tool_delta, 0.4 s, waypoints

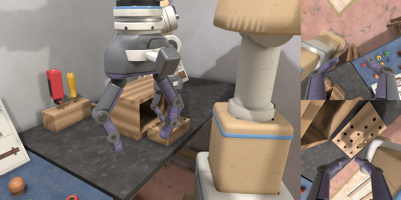R 57 330 707, 0 100 0, 99 0 12, 17, tips 0 -17 146, 0 17 147. L -13 172 301, 1 100 -1, -89 1 -46, 62, tips 0 39 146, 0 -39 146. Base. Camera 430, 0 36 93, 100 0 0

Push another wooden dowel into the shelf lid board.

R499500534500500500501t500500500i500501500 L500500500500500500501t500501500i500500501 B500500500
